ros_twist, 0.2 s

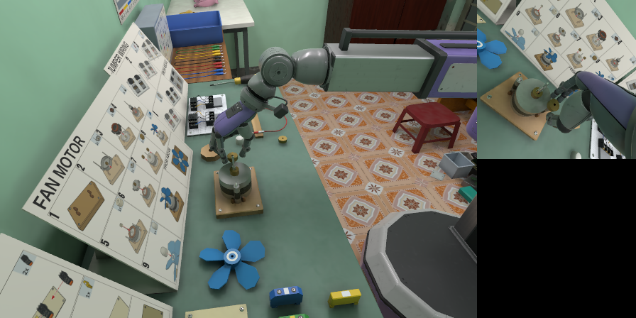R 813 -13 90, -1 -1 -100, 99 11 -1, 31, tips 14 24 122, 24 70 123, 6 70 123, -8 29 67, -17 30 59. Base. Camera 816 528 538, -2 -76 -65, -99 9 -7

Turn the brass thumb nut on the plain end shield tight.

twist: {linear: {x: 0.000, y: -0.004, z: -0.003}, angular: {x: 0.02, y: 0.02, z: 2.00}}
gripper: {position: 0.027}
thumb: {thumb_x: 0.001, thumb_y: 0.017, thumb_z: 0.000}
index: {index_x: -0.001, index_y: -0.033, index_z: 0.001}
middle: {middle_x: 0.005, middle_y: -0.022, middle_z: 0.000}
ring: {ring_x: -0.001, ring_y: 0.005, ring_z: 0.040}
little: {little_x: -0.001, little_y: 0.011, little_z: 0.041}
cmd_vel: {linear: {x: 0.000, y: 0.000}, angular: {z: 0.00}}
